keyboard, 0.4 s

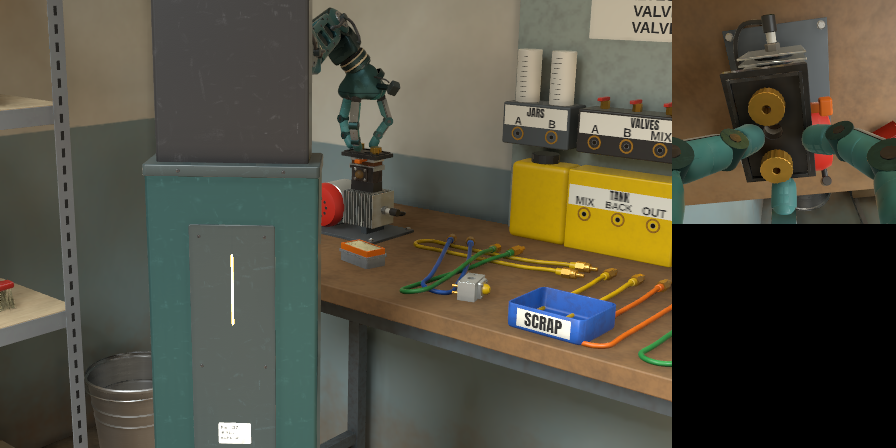R 56 314 1959, 0 100 1, -98 0 -21, 35, tips 0 -24 152, 20 12 152, -26 15 154. Base. Camera 505, 0 24 97, 100 -1 0

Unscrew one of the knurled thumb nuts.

> a3 r1 w13 x4 middle 1 -1 0
